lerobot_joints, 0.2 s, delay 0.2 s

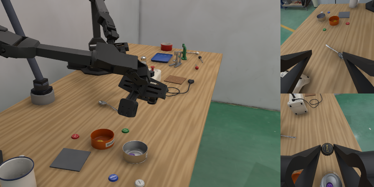R joints 24 27 74 37 59 113, 532 -150 953, 14 62 -77, 97 -23 -1, 27. L joints 53 -8 125 22 17 137, 300 110 959, 35 -65 -68, -93 -29 -20, 66. Camera 703 -908 1332, -24 88 -41, 96 28 2
{"right_j1.pos": 23.6, "right_j2.pos": 26.9, "right_j3.pos": 74.2, "right_j4.pos": 36.7, "right_j5.pos": 58.7, "right_j6.pos": 113.1, "right_grip.pos": 41, "left_j1.pos": 53.4, "left_j2.pos": -8.0, "left_j3.pos": 125.2, "left_j4.pos": 21.9, "left_j5.pos": 16.8, "left_j6.pos": 137.3, "left_grip.pos": 100}

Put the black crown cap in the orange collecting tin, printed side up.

{"right_j1.pos": 25.0, "right_j2.pos": 9.2, "right_j3.pos": 95.5, "right_j4.pos": 32.9, "right_j5.pos": 52.7, "right_j6.pos": 119.1, "right_grip.pos": 35, "left_j1.pos": 53.4, "left_j2.pos": -8.0, "left_j3.pos": 125.2, "left_j4.pos": 21.9, "left_j5.pos": 16.8, "left_j6.pos": 137.3, "left_grip.pos": 100}
